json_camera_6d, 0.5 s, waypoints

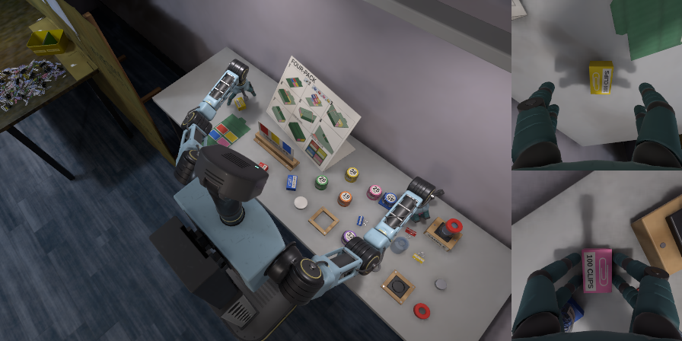R 619 153 1247, 32 41 85, 23 84 -49, 43, tips 19 -30 132, 19 30 131, -19 30 131, -19 -30 131. L -75 -360 1537, -2 26 97, -93 36 -11, 112, tips 19 66 131, 19 -66 131, -19 -66 131, -19 66 131. Base. Camera 1233, -8 -48 -87
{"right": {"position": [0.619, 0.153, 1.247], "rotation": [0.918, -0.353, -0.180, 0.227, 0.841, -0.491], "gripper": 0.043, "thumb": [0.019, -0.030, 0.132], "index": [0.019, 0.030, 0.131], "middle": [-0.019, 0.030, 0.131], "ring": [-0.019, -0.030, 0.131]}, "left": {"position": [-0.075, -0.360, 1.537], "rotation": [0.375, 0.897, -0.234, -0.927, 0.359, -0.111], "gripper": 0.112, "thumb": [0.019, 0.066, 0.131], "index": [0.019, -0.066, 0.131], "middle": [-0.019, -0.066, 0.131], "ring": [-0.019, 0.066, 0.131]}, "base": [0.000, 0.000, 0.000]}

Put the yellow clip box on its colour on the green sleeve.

{"right": {"position": [0.619, 0.153, 1.247], "rotation": [0.918, -0.354, -0.180, 0.228, 0.841, -0.491], "gripper": 0.022, "thumb": [0.019, -0.023, 0.130], "index": [0.019, 0.021, 0.130], "middle": [-0.019, 0.021, 0.130], "ring": [-0.019, -0.021, 0.130]}, "left": {"position": [-0.075, -0.360, 1.537], "rotation": [0.375, 0.897, -0.234, -0.927, 0.359, -0.111], "gripper": 0.112, "thumb": [0.019, 0.066, 0.131], "index": [0.019, -0.066, 0.131], "middle": [-0.019, -0.066, 0.131], "ring": [-0.019, 0.066, 0.131]}, "base": [0.000, 0.000, 0.000]}
